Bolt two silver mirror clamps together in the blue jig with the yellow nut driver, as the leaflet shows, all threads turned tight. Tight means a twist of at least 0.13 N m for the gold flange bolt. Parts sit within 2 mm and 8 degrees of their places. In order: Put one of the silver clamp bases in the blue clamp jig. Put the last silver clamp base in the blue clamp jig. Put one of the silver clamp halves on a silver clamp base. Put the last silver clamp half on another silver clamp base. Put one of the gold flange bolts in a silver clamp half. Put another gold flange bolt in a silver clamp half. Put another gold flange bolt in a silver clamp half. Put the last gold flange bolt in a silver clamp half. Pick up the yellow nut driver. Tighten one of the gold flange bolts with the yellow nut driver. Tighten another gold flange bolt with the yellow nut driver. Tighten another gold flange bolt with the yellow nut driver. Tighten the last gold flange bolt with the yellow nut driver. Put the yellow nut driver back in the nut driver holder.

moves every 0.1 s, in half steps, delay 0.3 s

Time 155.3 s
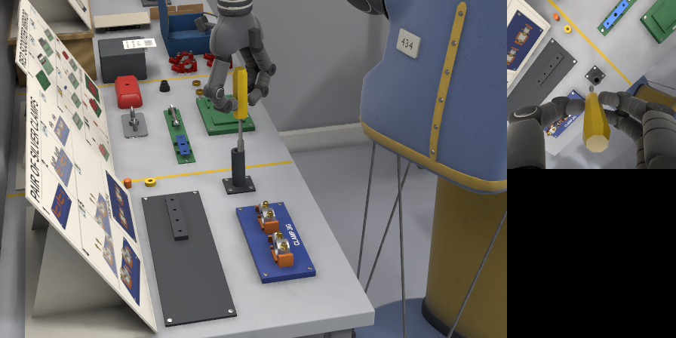C529 R490654587500600501550499586018t500479658i515520660m485521660e456525679

R531498403499410498500e524486401
R533502399499408498500e529488400
R534504401498406501500e534490401
R534504404498406501500e538492406
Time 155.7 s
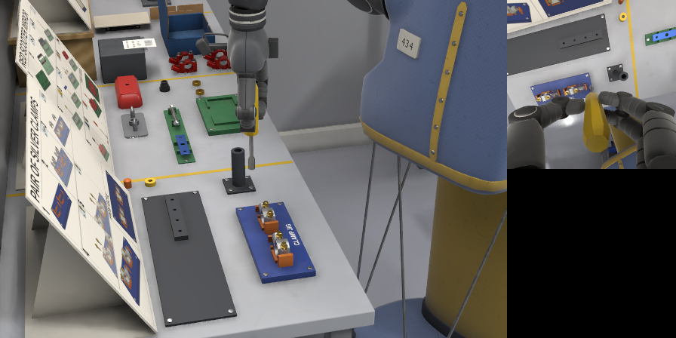C529 R496654568500600502490498599018t500479658i515520660m485521660e461521657

R530504409498410501500e538492413
R528506416498414501500e540494422
R524508428498420501500e536496434
R521508438497428500500e533498447
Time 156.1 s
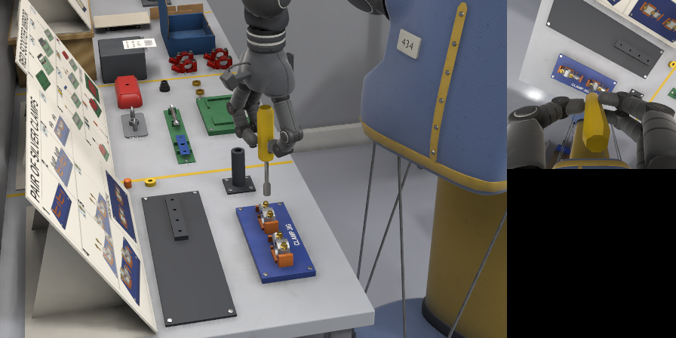C529 R502655549499600503434497575018t500479658i515520660m485521660e469518640

R516506454497438500500
R513506471498448501500
R508504484498460501500
R505502494497474500500
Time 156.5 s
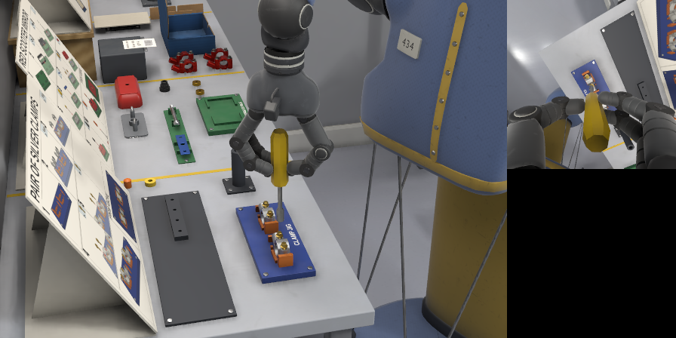C529 R508658531497600502402497519018t500479658i515520660m485521660e480517623

R502500499497486500500
hold
hold
hold
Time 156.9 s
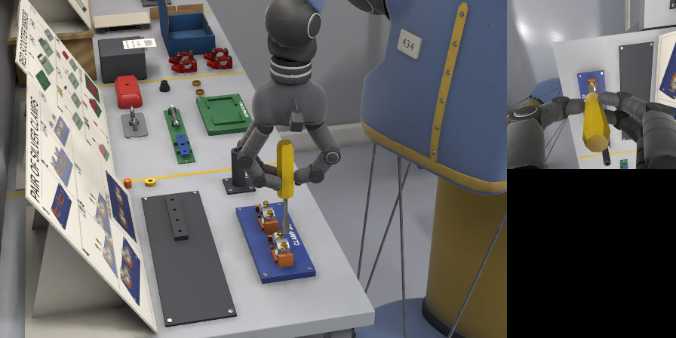C529 R509659528497600500400497493018t500479658i515520660m485521660e481516621

hold
hold
R500510500
R500522500501500502500
R502522499
